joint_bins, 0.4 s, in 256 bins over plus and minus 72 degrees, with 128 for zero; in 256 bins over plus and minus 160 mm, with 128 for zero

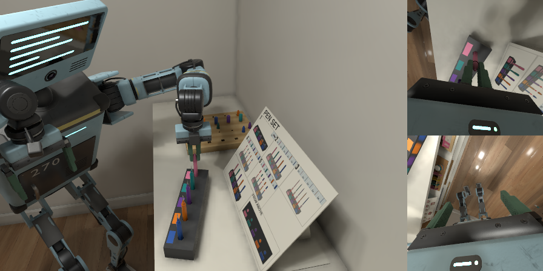R joints 150 34 -80 121 -56 99 -88, 347 -115 1065, 0 0 -100, 0 -100 0, 110. L joints 136 60 -94 117 -80 94 12, 456 287 930, 0 -1 -100, 70 71 -1, 12. Torso joints 335. Base. Camera 951 -259 1489, -54 65 -54, 79 62 -4

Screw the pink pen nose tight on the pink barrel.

129 128 128 128 128 128 128 255 131 127 126 128 129 128 100 0 126 128 128 128
